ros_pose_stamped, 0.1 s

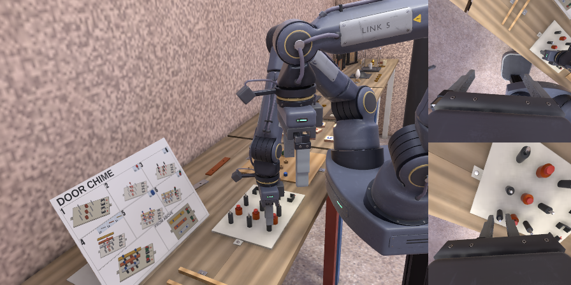R 373 25 46, -1 0 -100, 1 -100 0, 25. L 350 304 358, 0 0 -100, 0 -100 0, 110. Base. Camera 464 883 651, 5 -92 -38, -100 -2 -9
right_pose: {position: {x: 0.3729, y: 0.0249, z: 0.0459}, orientation: {x: 1.000, y: 0.004, z: -0.003, w: 0.000}}
right_gripper: {position: 0.0253}
left_pose: {position: {x: 0.3500, y: 0.3039, z: 0.3583}, orientation: {x: 1.000, y: 0.000, z: -0.001, w: 0.000}}
left_gripper: {position: 0.1100}
base: {forward: 0.0000, left: 0.0000, turn_left: 0.000}

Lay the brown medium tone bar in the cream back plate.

right_pose: {position: {x: 0.3760, y: 0.0149, z: 0.0733}, orientation: {x: 1.000, y: 0.004, z: -0.003, w: -0.001}}
left_pose: {position: {x: 0.3497, y: 0.3036, z: 0.3585}, orientation: {x: 1.000, y: 0.000, z: -0.001, w: 0.000}}
